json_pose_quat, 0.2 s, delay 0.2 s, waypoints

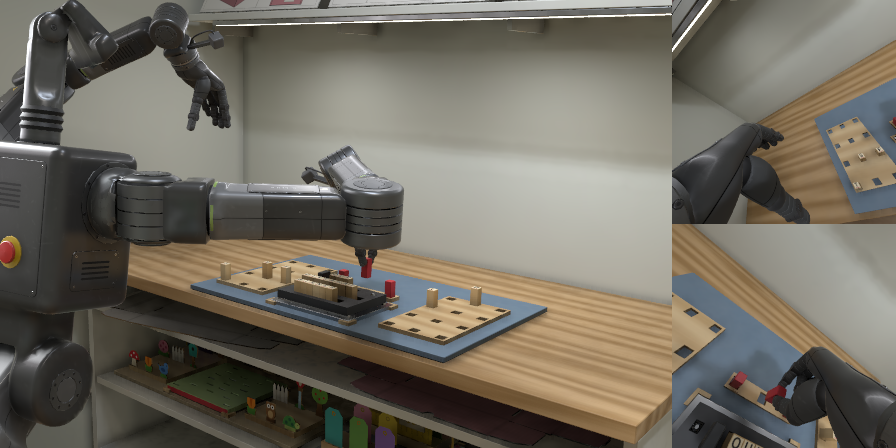R 574 -334 88, 0 1 -100, 98 -22 0, 2, tips 15 34 124, 16 58 125, 7 44 69, -10 40 61, -21 40 55. L 514 17 345, 0 0 -100, -100 0 0, 96, tips 15 12 123, 21 -106 124, 4 -106 125, -13 -107 122, -28 -104 102. Base. Camera -835 -1013 466, 87 46 -19, 47 -88 2
{"right": {"position": [0.574, -0.334, 0.088], "rotation": [0.001, -0.780, -0.626, -0.002], "gripper": 0.002, "thumb": [0.015, 0.034, 0.124], "index": [0.016, 0.058, 0.125], "middle": [0.007, 0.044, 0.069], "ring": [-0.010, 0.040, 0.061], "little": [-0.021, 0.040, 0.055]}, "left": {"position": [0.514, 0.017, 0.345], "rotation": [0.000, 0.707, -0.707, -0.001], "gripper": 0.096, "thumb": [0.015, 0.012, 0.123], "index": [0.021, -0.106, 0.124], "middle": [0.004, -0.106, 0.125], "ring": [-0.013, -0.107, 0.122], "little": [-0.028, -0.104, 0.102]}, "base": [0.000, 0.000, 0.000]}

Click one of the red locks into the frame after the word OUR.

{"right": {"position": [0.547, -0.338, 0.111], "rotation": [0.001, -0.776, -0.630, -0.002], "gripper": 0.000, "thumb": [0.020, 0.069, 0.106], "index": [0.023, 0.023, 0.106], "middle": [0.007, 0.044, 0.067], "ring": [-0.010, 0.041, 0.059], "little": [-0.021, 0.041, 0.054]}, "base": [0.001, 0.000, 0.001]}
